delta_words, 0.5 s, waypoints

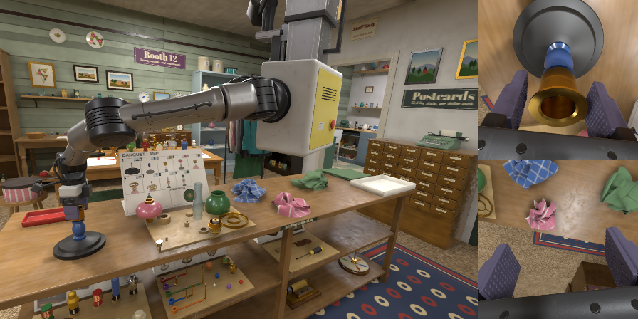R 186 -63 1402, 0 100 0, 58 0 81, 94. L -537 388 751, 0 100 0, -23 0 97, 62. Base. Camera 524, 1 23 97, 100 -6 0

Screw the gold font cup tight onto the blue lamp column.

R right 0 L away 1 ccw 63 B500500500
